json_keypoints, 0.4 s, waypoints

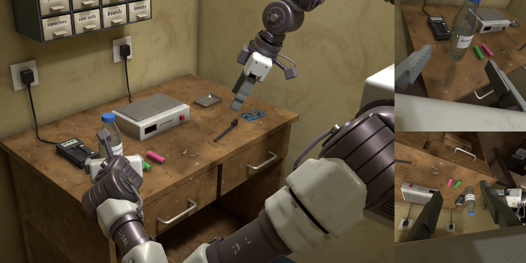R 515 -64 264, 37 17 -91, -60 80 -9, 70. L 683 183 118, 78 -50 -38, -54 -84 0, 104. Camera -123 754 721, 60 -65 -47, -72 -69 3
{"right": {"points": [471.1, -84.5, 373.7, 541.8, -99.5, 267.9, 488.1, -28.1, 260.0]}, "left": {"points": [590.1, 243.5, 163.3, 649.6, 131.1, 117.8, 717.1, 235.1, 118.2]}}

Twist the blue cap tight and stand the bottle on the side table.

{"done": true}
